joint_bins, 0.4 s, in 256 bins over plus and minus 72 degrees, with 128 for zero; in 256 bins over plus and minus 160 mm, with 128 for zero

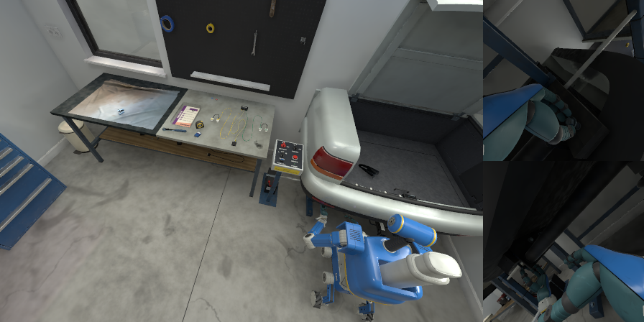R joints -26 18 -35 123 85 -15 6, 346 46 98, 12 99 0, 99 -12 0, 96, tips 15 -12 123, 21 106 124, 4 106 125. L joints 2 30 -40 87 50 82 140, 452 243 167, 0 1 100, -99 -13 0, 17, tips 15 -31 124, 24 -63 126, 6 -63 125. Torso joints 110. Base. Camera -492 951 1705, 62 7 -78, 21 -98 8

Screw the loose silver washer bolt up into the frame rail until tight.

128 128 128 128 128 128 128 255 128 128 128 128 128 128 128 128 128 131 138 122 128 123 128 151 0 129 120 126 127 132 127 128 132 126 128 128 128 128
